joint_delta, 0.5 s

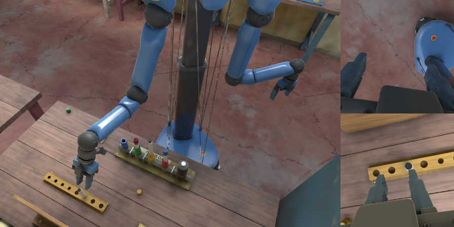R joints 35 25 77 2 -74 -4, 583 -561 159, 40 -24 -88, -52 -86 -1, 36. L joints 85 -9 122 0 -113 -70, 106 500 142, 0 0 -100, 26 -97 0, 94. Torso joints 835. Base. Camera 980 -251 1135, -61 7 -79, 8 100 3

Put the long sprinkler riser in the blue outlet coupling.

R511542416481544540500 B500500500
